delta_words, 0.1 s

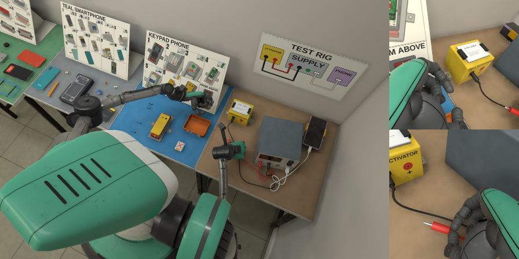R 124 1152 484, -24 90 37, 97 18 18, 0, tips 17 36 107, 19 51 108, 6 45 63, -10 42 56, -22 42 51. L 17 1079 628, 50 64 -58, -67 -13 -73, 13, tips 17 -27 107, 17 -67 108, 6 -43 73, -10 -40 66, -22 -39 59. Base. Camera 1988, -3 89 45, 100 4 0

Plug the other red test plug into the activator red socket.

R right 1 up 4 away 17 tipnear 1 cw 9 tipleft 2t501506497i501493496m500499501r500500500l501499501 L right 0 tipaway 0 open 1t500500500i500500499m500500500r500500499l500500500 B500500500
